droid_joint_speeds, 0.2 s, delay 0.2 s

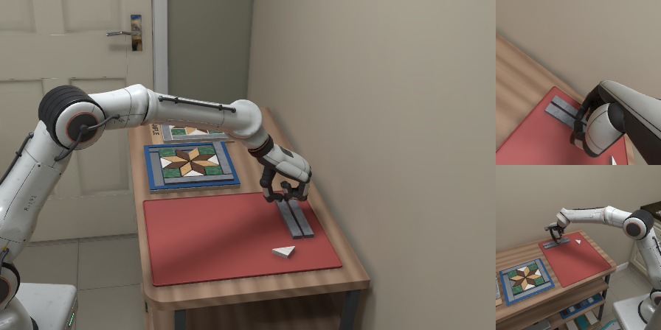R joints -36 29 80 -35 44 26, 678 409 44, 0 0 -100, 98 22 0, 0, tips 25 56 154, 26 78 157, 9 61 105, -14 57 94, -31 56 84. Torso joints 378. Base. Camera 520 -858 891, 4 86 -50, 100 -1 6

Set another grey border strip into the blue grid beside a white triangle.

[0.03, 0.06, 0.00, 0.02, -0.07, 0.01, 0.91, 0.000, -0.009, -0.002, -0.001, 0.008, -0.002, 0.000, 0.000, 0.000, 0.000, 0.000, 0.000, 0.000, 0.000, 0.000, 0.000, 0.000, 0.000, 0.00]
